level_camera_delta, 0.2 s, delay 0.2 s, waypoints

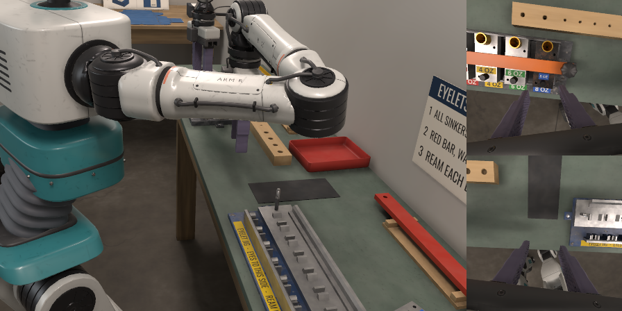R 37 423 932, 0 100 1, 13 1 -99, 57. L -70 442 1397, 0 100 0, 48 0 -88, 57. Base. Camera 566, 3 44 90, 100 -6 0

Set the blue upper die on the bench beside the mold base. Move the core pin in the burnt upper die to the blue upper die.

R541504444499517500500 L500500500 B500500500
